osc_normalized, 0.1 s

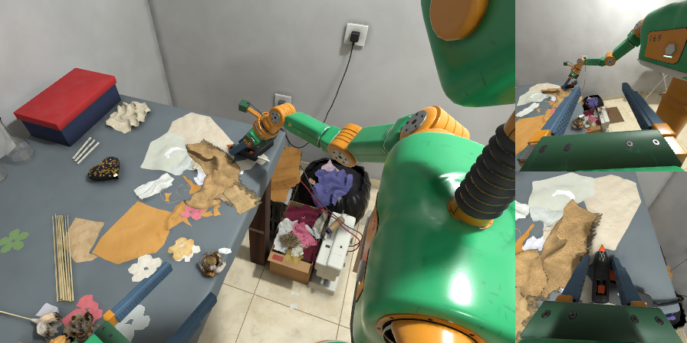R 510 -411 28, 62 -11 -77, -19 -98 -1, 43. L 364 112 257, -27 -96 -7, -96 26 11, 80. Camera 189 269 728, 24 -63 -74, -94 -34 -1

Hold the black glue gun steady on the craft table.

[0.010, -0.003, -0.018, 0.000, 0.000, 0.000, -0.08, 0.000, 0.000, 0.000, 0.000, 0.000, 0.000, -1.00]
